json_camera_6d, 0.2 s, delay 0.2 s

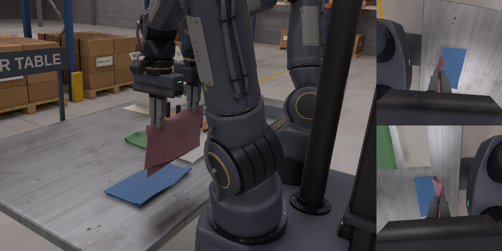R 13 -51 980, -5 94 33, 86 21 -47, 4. L -73 -7 840, -5 94 32, -86 -21 47, 5. Base. Camera 491, 5 -94 -33
{"right": {"position": [0.013, -0.051, 0.980], "rotation": [0.509, -0.263, 0.820, 0.859, 0.205, -0.468], "gripper": 0.004}, "left": {"position": [-0.073, -0.007, 0.840], "rotation": [-0.508, 0.256, -0.822, -0.860, -0.205, 0.468], "gripper": 0.005}, "base": [0.000, 0.000, 0.000]}

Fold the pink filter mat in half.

{"right": {"position": [-0.004, -0.044, 0.990], "rotation": [0.509, -0.258, 0.821, 0.859, 0.212, -0.465], "gripper": 0.000}, "left": {"position": [-0.091, 0.000, 0.851], "rotation": [-0.509, 0.257, -0.822, -0.860, -0.206, 0.468], "gripper": 0.000}, "base": [0.000, 0.000, 0.000]}
